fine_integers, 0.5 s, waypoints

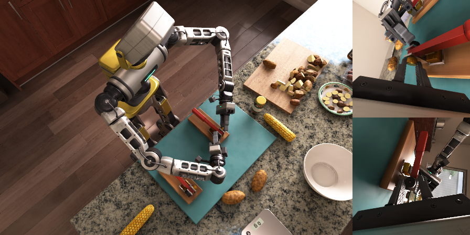R 483 -2 75, -48 82 -30, -42 8 90, 33. L 492 58 71, 47 -82 -33, -46 9 -88, 23. Base. Camera 615 -450 1191, -28 34 -90, 82 57 -4
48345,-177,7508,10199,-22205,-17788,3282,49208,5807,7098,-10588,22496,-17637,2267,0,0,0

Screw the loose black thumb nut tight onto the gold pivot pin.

48265,-212,7395,15249,-25213,-15374,3282,49293,5720,7028,-15530,25339,-15294,25,-7,5,2
